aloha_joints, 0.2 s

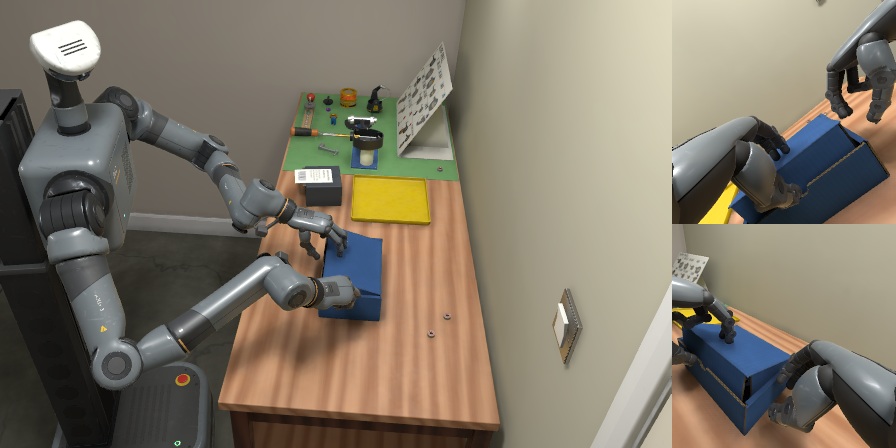R joints 10 42 -13 113 50 -57 29, 595 -209 898, 7 45 -89, 98 11 14, 29, tips 17 23 123, 25 67 124, 6 70 125, -13 40 67. L joints 45 27 -64 105 -2 -70 71, 594 -64 917, 35 -8 -93, -91 21 -36, 45, tips 17 -17 124, 26 -78 125, 6 -79 125, -13 -40 67. Torso joints 633. Base. Camera 436 -1217 1893, 12 79 -61, 99 -13 3
[0.777, 0.478, -1.116, 1.826, -0.032, -1.228, 1.231, 0.47, 0.017, -0.017, 0.124, 0.026, -0.078, 0.125, 0.006, -0.079, 0.125, -0.013, -0.040, 0.067, 0.178, 0.739, -0.218, 1.979, 0.881, -0.990, 0.509, 0.30, 0.017, 0.023, 0.123, 0.025, 0.067, 0.124, 0.006, 0.070, 0.125, -0.013, 0.040, 0.067, 0.633, 0.000, 0.000, 0.000]

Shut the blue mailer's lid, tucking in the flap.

[0.811, 0.470, -1.106, 1.815, 0.108, -1.274, 1.186, 0.47, 0.017, -0.016, 0.124, 0.026, -0.077, 0.124, 0.006, -0.078, 0.124, -0.013, -0.040, 0.067, 0.168, 0.770, -0.179, 1.990, 0.931, -1.007, 0.490, 0.31, 0.017, 0.022, 0.124, 0.025, 0.069, 0.124, 0.006, 0.070, 0.125, -0.013, 0.040, 0.068, 0.634, 0.000, 0.000, 0.000]
